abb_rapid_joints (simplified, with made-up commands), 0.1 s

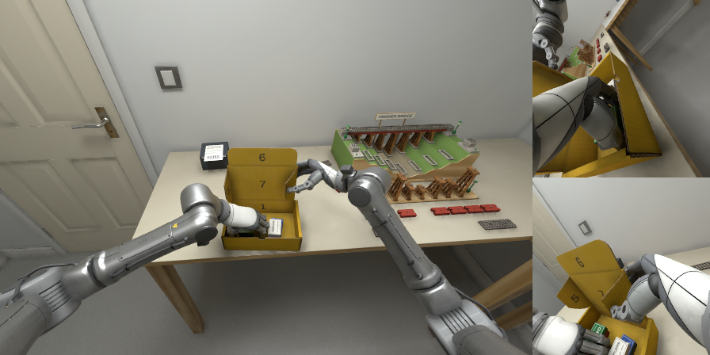R joints 22 28 -16 114 58 -55 50, 639 -85 1016, -5 87 -49, 99 10 7, 38, tips 14 24 134, 25 78 135, 6 77 135, -11 75 131. L joints 35 37 -51 116 52 -62 -20, 554 46 869, 21 -1 -98, -10 99 -3, 69, tips 12 -8 134, 24 -93 135, 7 -93 135, -11 -95 131. Torso joints 773. Base. Camera 137 -3 1480, 75 -2 -66, -2 -100 0
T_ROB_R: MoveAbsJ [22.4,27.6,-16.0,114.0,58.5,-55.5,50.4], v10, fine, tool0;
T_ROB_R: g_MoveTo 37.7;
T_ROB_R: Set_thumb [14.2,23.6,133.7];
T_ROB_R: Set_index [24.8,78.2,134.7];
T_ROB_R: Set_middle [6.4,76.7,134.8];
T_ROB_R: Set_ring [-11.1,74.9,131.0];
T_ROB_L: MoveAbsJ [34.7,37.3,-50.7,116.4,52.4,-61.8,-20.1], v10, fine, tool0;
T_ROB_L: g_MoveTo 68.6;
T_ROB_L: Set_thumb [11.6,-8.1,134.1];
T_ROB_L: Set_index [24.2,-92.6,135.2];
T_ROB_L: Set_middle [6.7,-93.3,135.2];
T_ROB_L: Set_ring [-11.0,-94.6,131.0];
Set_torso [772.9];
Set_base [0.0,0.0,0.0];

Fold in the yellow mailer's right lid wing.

T_ROB_R: MoveAbsJ [20.0,23.6,-16.1,117.5,45.7,-56.1,58.9], v200, fine, tool0;
T_ROB_R: g_MoveTo 31.6;
T_ROB_R: Set_thumb [12.2,28.6,132.7];
T_ROB_R: Set_index [24.8,75.2,134.7];
T_ROB_R: Set_middle [6.4,74.7,134.8];
T_ROB_R: Set_ring [-11.1,72.9,131.0];
T_ROB_L: MoveAbsJ [34.4,37.0,-51.2,115.6,51.9,-61.8,-20.1], v50, fine, tool0;
T_ROB_L: g_MoveTo 68.0;
T_ROB_L: Set_thumb [11.6,-9.2,134.2];
T_ROB_L: Set_index [24.4,-93.5,135.5];
T_ROB_L: Set_middle [6.7,-93.5,135.2];
T_ROB_L: Set_ring [-11.0,-94.7,131.1];
